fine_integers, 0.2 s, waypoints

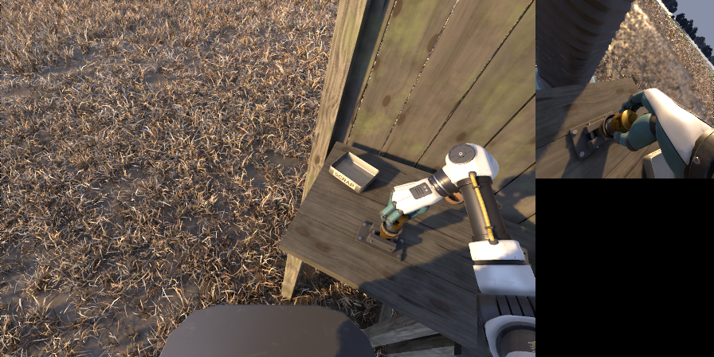R 400 -366 138, 1 0 -100, -15 99 0, 31, tips 15 23 124, 24 69 125, 6 68 125, -11 43 56, -22 42 51. Base. Camera 69 -7 738, 62 1 -78, 1 -100 0
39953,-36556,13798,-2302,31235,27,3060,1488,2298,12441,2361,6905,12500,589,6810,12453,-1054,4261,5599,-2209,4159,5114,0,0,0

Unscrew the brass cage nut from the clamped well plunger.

39848,-36455,13815,-1488,31381,49,1637,1538,3148,12291,2311,6555,12450,589,6510,12403,-1076,4286,5568,-2153,4114,5143,-6,-9,-1
